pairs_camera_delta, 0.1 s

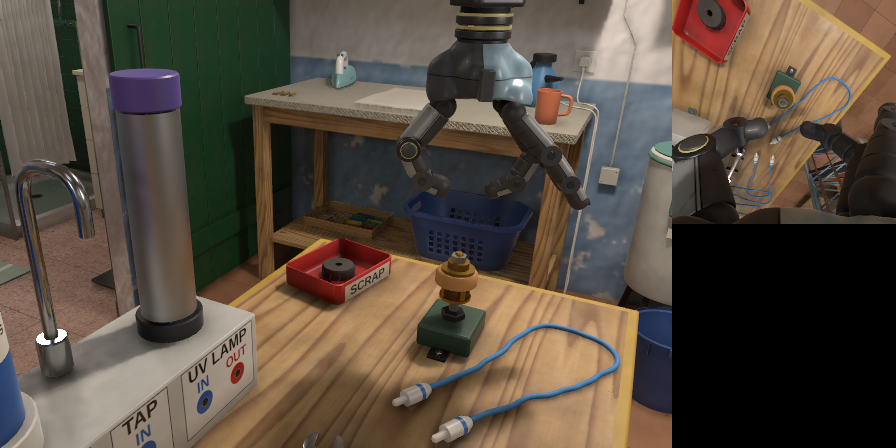R 157 -37 698, -1 93 38, 100 4 -7, 39, tips 0 -32 159, 30 121 160, 0 30 160, -30 120 161. Camera 429, 2 -93 -38

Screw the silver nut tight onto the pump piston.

position x=+0 y=-21 z=-9 rotation rx=+0.0 ry=-11.3 rz=-4.1 grip=+18 thumb thumb_x=+0 thumb_y=-9 thumb_z=+7 index index_x=+0 index_y=+3 index_z=-3 middle middle_x=+0 middle_y=+10 middle_z=+9 ring ring_x=+0 ring_y=+4 ring_z=-4
